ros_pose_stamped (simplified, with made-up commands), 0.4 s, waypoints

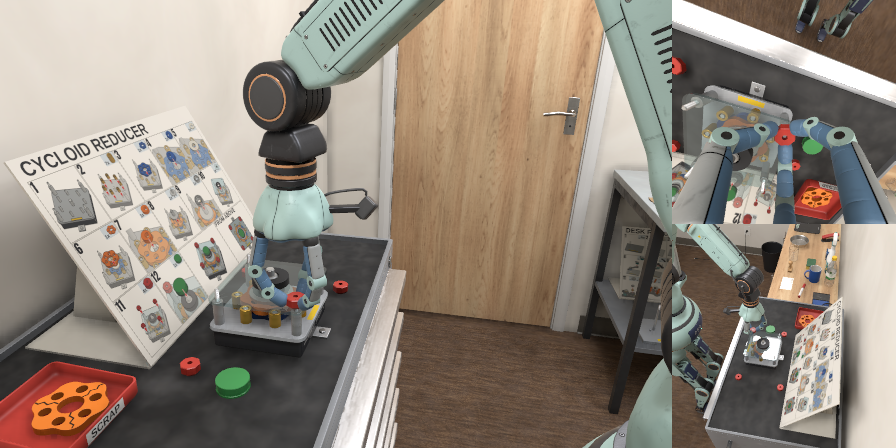R 411 -117 1051, -1 0 -100, 19 98 0, 18, tips 0 -16 145, 15 7 145, -15 10 145. Base. Camera 222 431 1380, 22 -90 -37, -97 -24 0
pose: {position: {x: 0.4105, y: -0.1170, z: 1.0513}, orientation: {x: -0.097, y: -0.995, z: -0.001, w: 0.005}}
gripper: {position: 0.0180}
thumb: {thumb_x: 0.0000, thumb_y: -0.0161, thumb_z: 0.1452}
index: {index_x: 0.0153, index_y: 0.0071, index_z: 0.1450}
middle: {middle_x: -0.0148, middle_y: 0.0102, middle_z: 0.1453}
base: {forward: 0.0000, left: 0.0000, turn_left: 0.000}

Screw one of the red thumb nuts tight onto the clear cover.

pose: {position: {x: 0.4104, y: -0.1174, z: 1.0523}, orientation: {x: -0.510, y: -0.860, z: 0.002, w: 0.003}}
gripper: {position: 0.0034}
thumb: {thumb_x: 0.0000, thumb_y: 0.0044, thumb_z: 0.1334}
index: {index_x: -0.0126, index_y: -0.0058, index_z: 0.1261}
middle: {middle_x: 0.0111, middle_y: -0.0087, middle_z: 0.1254}
base: {forward: 0.0001, left: 0.0000, turn_left: 0.000}
